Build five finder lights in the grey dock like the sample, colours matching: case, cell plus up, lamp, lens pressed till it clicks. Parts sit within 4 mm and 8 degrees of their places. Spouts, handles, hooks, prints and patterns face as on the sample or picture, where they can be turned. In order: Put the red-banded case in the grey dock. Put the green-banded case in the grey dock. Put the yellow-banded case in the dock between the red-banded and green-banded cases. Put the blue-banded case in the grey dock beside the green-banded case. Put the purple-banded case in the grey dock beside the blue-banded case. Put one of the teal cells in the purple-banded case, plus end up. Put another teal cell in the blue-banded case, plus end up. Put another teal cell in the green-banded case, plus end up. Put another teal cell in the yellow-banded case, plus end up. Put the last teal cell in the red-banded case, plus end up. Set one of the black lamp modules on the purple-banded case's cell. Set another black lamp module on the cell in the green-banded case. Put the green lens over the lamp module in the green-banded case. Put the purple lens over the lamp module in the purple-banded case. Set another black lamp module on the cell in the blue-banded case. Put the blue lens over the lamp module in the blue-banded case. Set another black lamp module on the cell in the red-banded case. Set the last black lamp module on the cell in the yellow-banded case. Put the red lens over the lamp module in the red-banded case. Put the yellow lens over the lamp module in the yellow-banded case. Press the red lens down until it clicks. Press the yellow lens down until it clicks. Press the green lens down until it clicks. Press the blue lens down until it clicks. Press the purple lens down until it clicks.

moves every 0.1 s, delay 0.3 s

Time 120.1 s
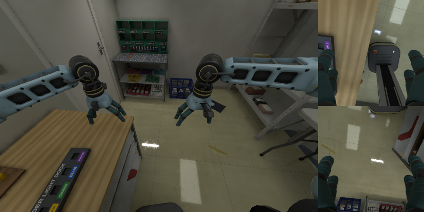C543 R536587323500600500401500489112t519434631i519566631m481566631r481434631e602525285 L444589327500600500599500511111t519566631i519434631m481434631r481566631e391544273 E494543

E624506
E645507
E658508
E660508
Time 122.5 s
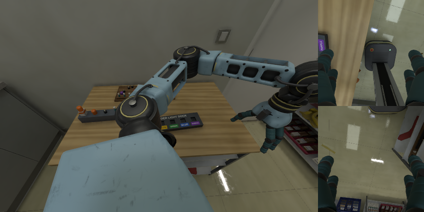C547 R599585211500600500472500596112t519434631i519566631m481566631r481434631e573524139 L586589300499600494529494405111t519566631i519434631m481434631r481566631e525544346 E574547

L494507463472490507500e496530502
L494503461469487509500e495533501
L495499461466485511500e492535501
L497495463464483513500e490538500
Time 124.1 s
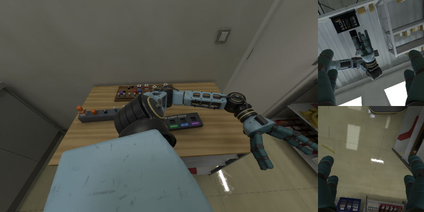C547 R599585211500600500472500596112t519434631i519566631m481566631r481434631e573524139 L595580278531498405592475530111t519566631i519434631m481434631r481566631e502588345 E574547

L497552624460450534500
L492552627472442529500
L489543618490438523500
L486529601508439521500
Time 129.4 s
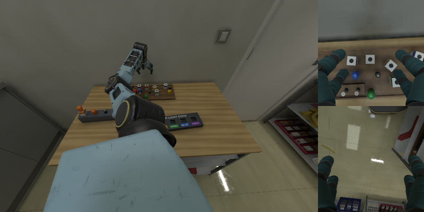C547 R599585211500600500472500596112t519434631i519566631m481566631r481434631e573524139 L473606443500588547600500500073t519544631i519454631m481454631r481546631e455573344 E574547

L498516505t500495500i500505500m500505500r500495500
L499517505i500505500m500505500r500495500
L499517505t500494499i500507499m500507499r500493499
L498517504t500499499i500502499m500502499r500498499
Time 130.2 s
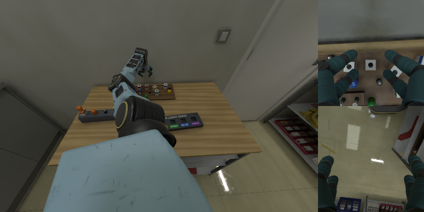C547 R599585211500600500472500596112t519434631i519566631m481566631r481434631e573524139 L472615447500588547600500500042t519529631i519471631m481471631r481529631e459573346 E574547

L499518500
L499518500
L499516500
L499514499
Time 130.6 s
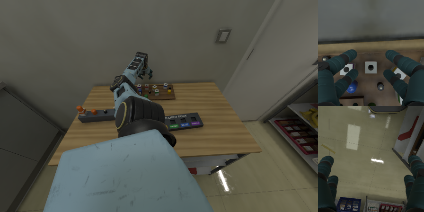C547 R599585211500600500472500596112t519434631i519566631m481566631r481434631e573524139 L472621448500588547600500500043t519530631i519470631m481470631r481530631e460574346 E574547

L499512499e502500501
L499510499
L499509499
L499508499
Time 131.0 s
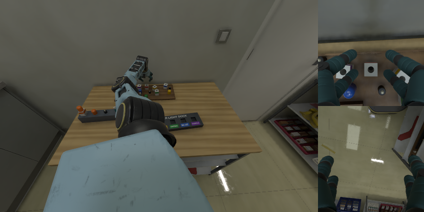C547 R599585211500600500472500596112t519434631i519566631m481566631r481434631e573524139 L472627448500588547600500500043t519530631i519470631m481470631r481530631e461575346 E574547

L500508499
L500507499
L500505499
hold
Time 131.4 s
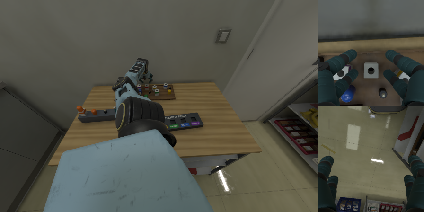C547 R599585211500600500472500596112t519434631i519566631m481566631r481434631e573524139 L472631448500588547600500500043t519530631i519470631m481470631r481530631e462576346 E574547

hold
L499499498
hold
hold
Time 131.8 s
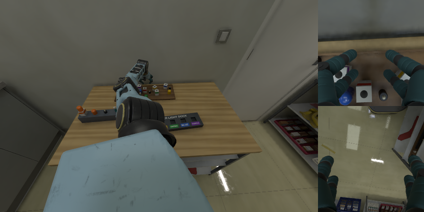C547 R599585211500600500472500596112t519434631i519566631m481566631r481434631e573524139 L472633448500588547600500500043t519530631i519470631m481470631r481530631e463576347 E574547

hold
L498491495500499500500t500498500i500503500m500503500r500497500
L497485490t500492499i500512498m500512498r500488498
L493487478500498500500t500498500i500504499m500504499r500496499
L490495468500497500500t500491499i500514497m500514497r500486497
L489507469500497500500t500501501i500496501m500496501r500504501
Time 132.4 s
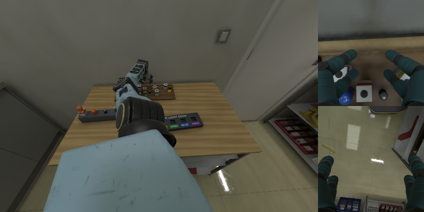C547 R599585211500600500472500596112t519434631i519566631m481566631r481434631e573524139 L472632448500588547600500500042t519529631i519471631m481471631r481529631e462576346 E574547

L492514478
L496513488t500504501
L499508495500499500500
Li500499500m500499500r500501500
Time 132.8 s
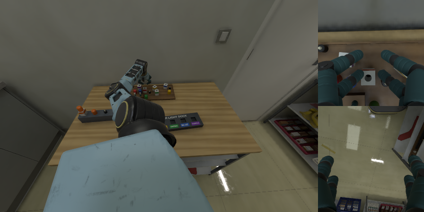C547 R599585211500600500472500596112t519434631i519566631m481566631r481434631e573524139 L470630440498588547600500503025t519522630i519481630m481481630r481519629e454581339 E574547

hold
hold
L498505498
L498512499e500500500
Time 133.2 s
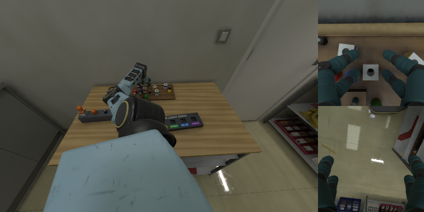C547 R599585211500600500472500596112t519434631i519566631m481566631r481434631e573524139 L469634437498588547600500504036t519526631i519474631m481474631r481526631e452583337 E574547

L499516499
L499516499
hold
L499505498
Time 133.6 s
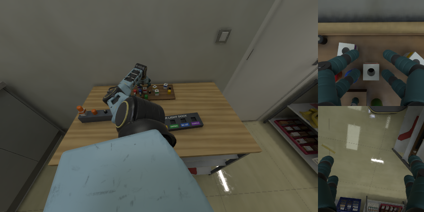C547 R599585211500600500472500596112t519434631i519566631m481566631r481434631e573524139 L469635437498588547600500505036t519526631i519474631m481474631r481526631e452583337 E574547

hold
hold
hold
L500500500t500495500i500505500m500505500r500495500
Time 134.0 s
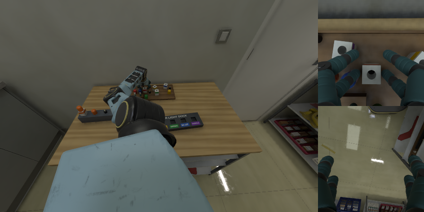C547 R599585211500600500472500596112t519434631i519566631m481566631r481434631e573524139 L469639437498588547600500505036t519526631i519474631m481474631r481526631e453584337 E574547

hold
Lt500498500i500502500m500502500r500498500
L500499499t500495498i500507498m500507498r500493498
Lt500491497i500513496m500513496r500487496
L500499499t500491497i500514495m500515495r500485495
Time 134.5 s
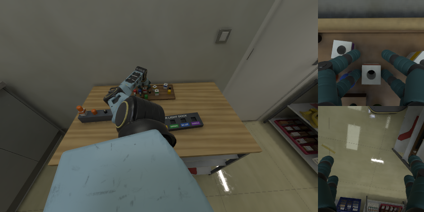C547 R599585211500600500472500596112t519434631i519566631m481566631r481434631e573524139 L469640437498588547600500505029t519523631i519477631m481477631r481523631e453584337 E574547

Li500508497m500513496r500487496
Lt500506502i500492503m500500501r500500501
hold
Lm500501501r500499501
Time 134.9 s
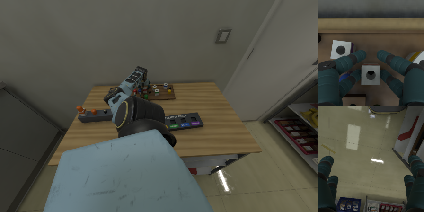C547 R599585211500600500472500596112t519434631i519566631m481566631r481434631e573524139 L469640437498588547600500505011t519515629i519487628m481479630r481521630e453584337 E574547

hold
hold
L499489499m500503499r500497499
L500478498
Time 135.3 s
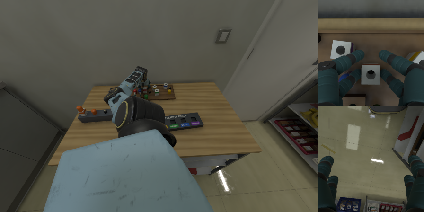C547 R599585211500600500472500596112t519434631i519566631m481566631r481434631e573524139 L469640437498588547600500505022t519520631i519481630m481477632r481523632e453584337 E574547

L502469489500505500500
L505466478500511500500m500503499r500497499
L507470466500517500500
L509476457500521500500m500504499r500496499
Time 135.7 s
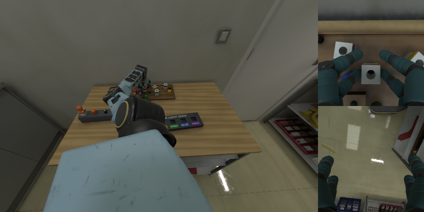C547 R599585211500600500472500596112t519434631i519566631m481566631r481434631e573524139 L469636437498588547600500504024t519520631i519480631m481478632r481522632e452583337 E574547

L510483452500523499500e479515464
L510488450500523499500
L511491449500524499500e485516462
L511493448500524500500e490518463
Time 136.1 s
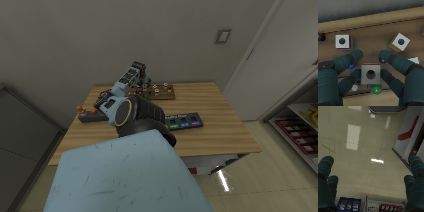C547 R599585211500600500472500596112t519434631i519566631m481566631r481434631e573524139 L472627426506588547599501486024t519520631i519480631m481478631r481522631e445584330 E574547

L511494447499524500500m500505498e492516463
L511496447499524500500r500495498
L511497447499524500500
L512498447499524500500m500505499e498513465
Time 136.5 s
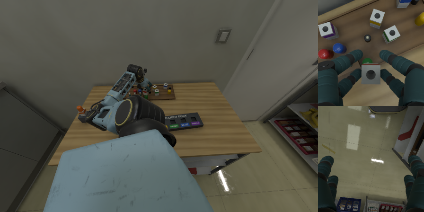C547 R599585211500600500472500596112t519434631i519566631m481566631r481434631e574524140 L476624410519588544592501460024t519521631i519480631m481478631r481522631e439590317 E574547

L512499447499524499500r500495499e499513465
L512500447499524499500r500494499
L511501447499524499500e498506465
L511502447499524500500e504510465
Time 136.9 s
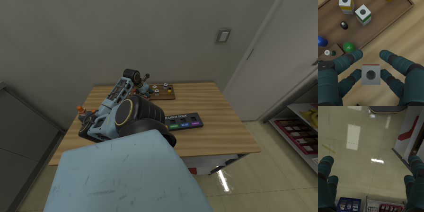C547 R599585211500600500472500596112t519434631i519566631m481566631r481434631e574524140 L480623393529588537578501437024t519521631i519480631m481478631r481522631e437593305 E574547

L511503447499524500500m500506499e506509465
L512505447499524500500e503504465
L511507447499524499500
L511509447499524499500
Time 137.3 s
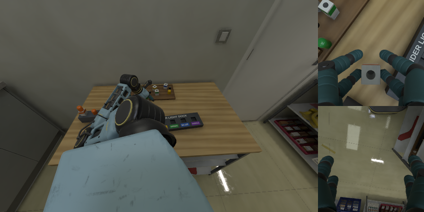C547 R599585211500600500472500596112t519434631i519566631m481566631r481434631e574524140 L484623375538588528559501419024t519521631i519480631m481478631r481522631e437597293 E574547

L510512449499523499500m500507498e508503466
L509514454499522500500r500493498e513507468
L507518464499517500500
L505519476499512500500
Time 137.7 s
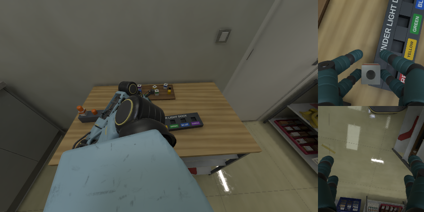C547 R599585211500600500472500596112t519434631i519566631m481566631r481434631e574524140 L488626358544588517535501406024t519521631i519480631m481478631r481522631e438597281 E574547

L503515488499507499500
Lm500507498
hold
hold
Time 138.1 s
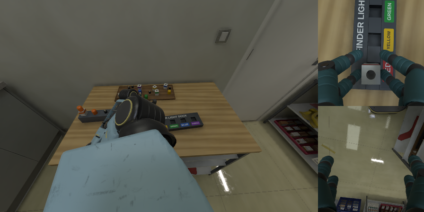C547 R599585211500600500472500596112t519434631i519566631m481566631r481434631e573524140 L490631347546588509517501401024t519521631i519480631m481478631r481522631e441599272 E574547

hold
Lm500508498r500492498
hold
L499500500
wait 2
L499503500
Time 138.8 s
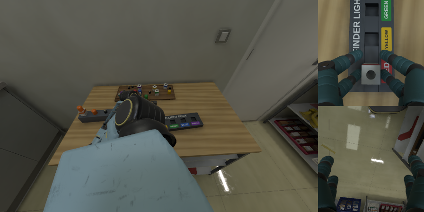C547 R599585211500600500472500596112t519434631i519566631m481566631r481434631e574524140 L491633346547588507515500401024t519521631i519480631m481478631r481522631e442599271 E574547

L498506499
L498507499
L499507499
L499507499r500491498
L499508500m500509497
L499508500
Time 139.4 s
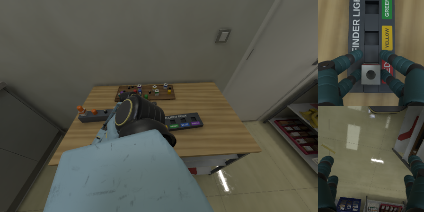C547 R599585211500600500472500596112t519434631i519566631m481566631r481434631e574524140 L490634346547588507515500401024t519521631i519480631m481478631r481522631e442599270 E574547

L500508500
L500506500
hold
hold
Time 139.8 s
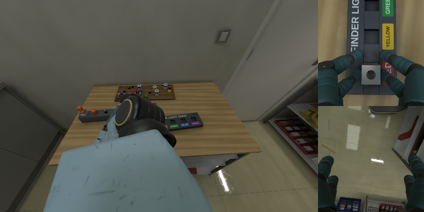C547 R599585211500600500472500596112t519434631i519566631m481566631r481434631e574524140 L490637346547588507515500401024t519521631i519480631m481479631r481522631e443599270 E574547

hold
Lt500507500i500493500m500502498r500497498
Lt500509500i500490500m500498498r500501498
Lm500496499r500503498
Lt500504500i500495500m500496499r500504499
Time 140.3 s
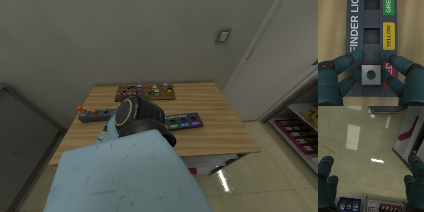C547 R599585211500600500472500596112t519434631i519566631m481566631r481434631e574524140 L491638346547588507515500401024t519521631i519480631m481479631r481522631e443600270 E574547

Lm500495500r500505500
Lm500495501r500505501
Lr500504501
Lr500503501
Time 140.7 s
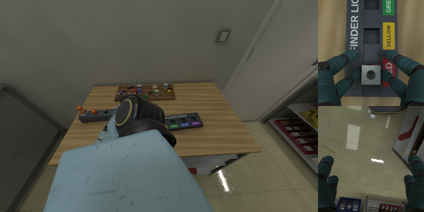C547 R599585211500600500472500596112t519434631i519566631m481566631r481434631e574524140 L491638346547588507515500401042t519529631i519471631m481475630r481524630e443600270 E574547

hold
hold
L499490500
L499480503500498500500
L500474513501492500500
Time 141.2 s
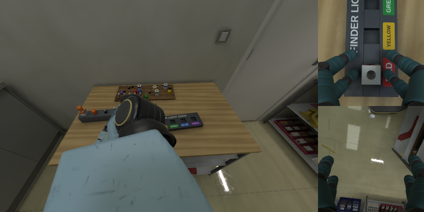C547 R599585211500600500472500596112t519434631i519566631m481566631r481434631e574524140 L491638346547588507515500401043t519530631i519470631m481471631r481530631e443600270 E574547

L501476525502486499500
L502480535502481498500
L503485540503478497500
L503488543503477497500
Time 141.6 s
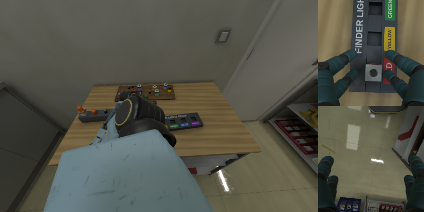C547 R599585211500600500472500596112t519434631i519566631m481566631r481434631e574524140 L491632348546588510520501402043t519530631i519470631m481471631r481530631e442599271 E574547

L503491544503476498500
L503493545503476498500
L503494545504476498500
L503496545504477498500
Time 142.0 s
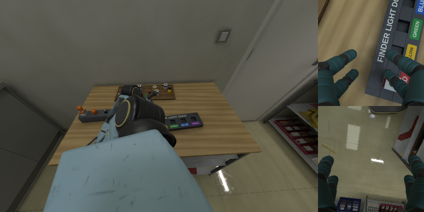C547 R599585211500600500472500596112t519434631i519566631m481566631r481434631e574524140 L492627362545586523543502410043t519530631i519470631m481471631r481530631e444603279 E574547

L502496545504477498500
L502498544504477498500
L503498544504476498500
L503499544504476498500
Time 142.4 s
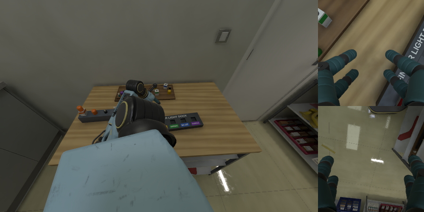C547 R599585211500600500472500596112t519434631i519566631m481566631r481434631e573524140 L493626377538585537565503424043t519530631i519470631m481471631r481530631e447606289 E574547

L503500544504476498500
L502501544503477498500
L502502544503477498500
L503503544504477498500
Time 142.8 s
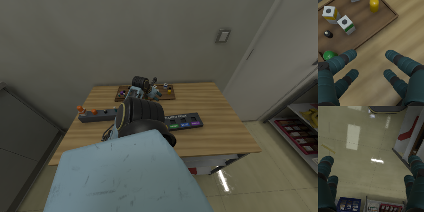C547 R599585211500600500472500596112t519434631i519566631m481566631r481434631e573524140 L493625392529582549583504445043t519530631i519470631m481471631r481530631e453609298 E574547

L503504543504477498500e523501529
L503505542504477499500e523499528
L502507542504477499500e524497528
L502510540504477499500e526497527
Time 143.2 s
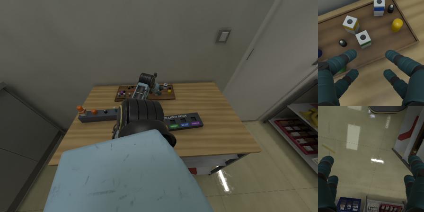C547 R599585211500600500472500596112t519434631i519566631m481566631r481434631e573524140 L494626407517580557595503468043t519530631i519470631m481471631r481530631e460611308 E574547

L502513537503478498500
L502515528503482499500
L501515519502487499500
L501511509
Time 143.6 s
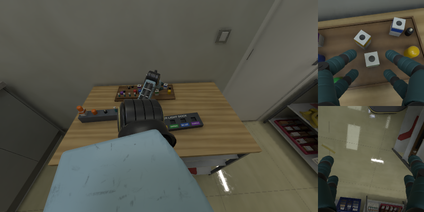C547 R599585211500600500472500596112t519434631i519566631m481566631r481434631e573524139 L494629422503578562600501494043t519530631i519470631m481471631r481530631e468610318 E574547

hold
hold
hold
hold
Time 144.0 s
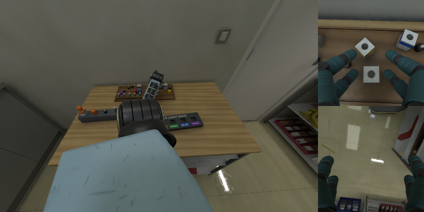C547 R599585211500600500472500596112t519434631i519566631m481566631r481434631e573524139 L495633428494577564600500509043t519530631i519470631m481471631r481530631e474609323 E574547

hold
hold
hold
L499499498
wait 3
L500505499500499500500
L500511499
L500515498
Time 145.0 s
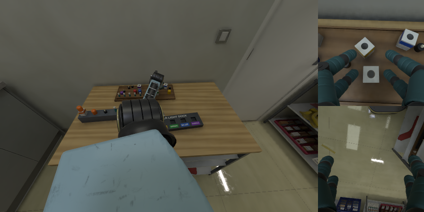C547 R599585211500600500472500596112t519434631i519566631m481566631r481434631e573524139 L495633428494577564600500509043t519530631i519470631m481471631r481530631e474610322 E574547

L499516498
L499511498
L499505499
hold
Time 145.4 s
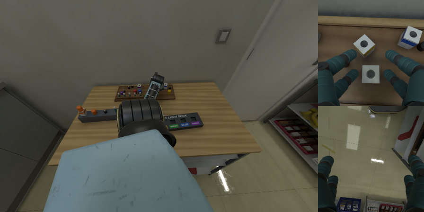C547 R599585211500600500472500596112t519434631i519566631m481566631r481434631e573524139 L495637428494577564600500510043t519530631i519470631m481471631r481530631e475610322 E574547

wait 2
Lt500495500i500505500m500504500r500495500
hold
Li500505500m500504500r500495500
Lt500496500i500505500m500504500r500495500
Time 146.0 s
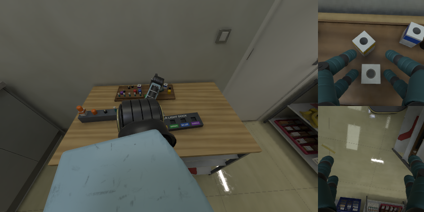C547 R599585211500600500472500596112t519434631i519566631m481566631r481434631e573524139 L495639428494577564600500510043t519530631i519470631m481471631r481530631e475611321 E574547

Lt500496500i500505500m500504500r500495500
Lt500500501i500501500m500501500r500499500
Lt500495499i500508498m500508498r500492498
Lt500491497i500515495m500515496r500485495
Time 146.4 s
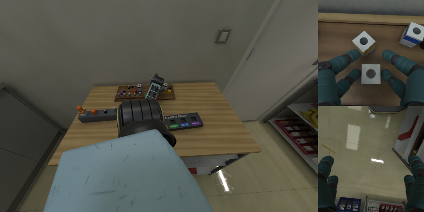C547 R599585211500600500472500596112t519434631i519566631m481566631r481434631e573524139 L495639428494577564600500510032t519524631i519475631m481475631r481524631e475611321 E574547

Lt500488496i500518494m500518494r500481494
Lt500502502i500496502m500501501r500500501
Lt500506503
Li500488504
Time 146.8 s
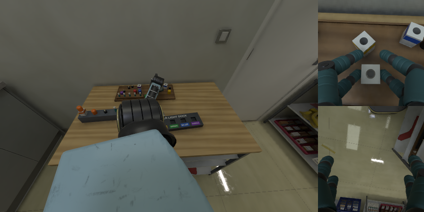C547 R599585211500600500472500596112t519434631i519566631m481566631r481434631e573524139 L495639428494577564600500510019t519519630i519483629m481478630r481521631e475611321 E574547

Lm500502500
Lt500501500r500498499
L500498499m500503500
L500489499
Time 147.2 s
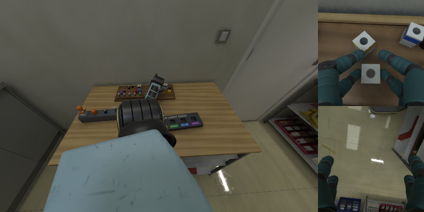C547 R599585211500600500472500596112t519434631i519566631m481566631r481434631e573524140 L495639428494577564600500510022t519520631i519482631m481477632r481522632e475611321 E574547

L500478498r500498499
L503471490501506500500m500503499r500497499e491498498
L507470479501512500500m500504499e485500491
L511476469500518500500e480503482
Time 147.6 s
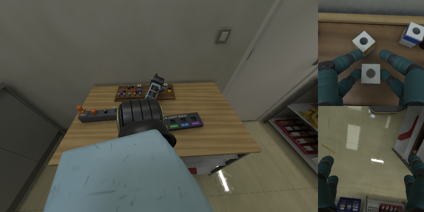C547 R599585211500600500472500596112t519434631i519566631m481566631r481434631e573524139 L495638428494577564600500510025t519521631i519479631m481478632r481522631e475610321 E574547

L513482463500522500500m500504499e479505477
L515488459500523500500m500504498r500496499e479505475
L516492458500524500500
L516494457499524500500
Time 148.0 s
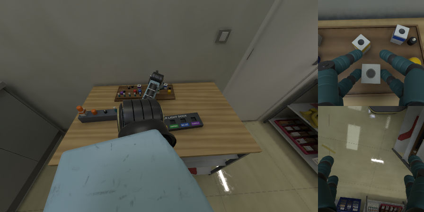C547 R599585211500600500472500596112t519434631i519566631m481566631r481434631e573524139 L497630423500576565600500499025t519521631i519479631m481478632r481522631e471611319 E574547

L515495457499525500500r500495499
L515496457499525499500m500504499
L516497457500525499500
L516498457500524499500r500495499e481496477
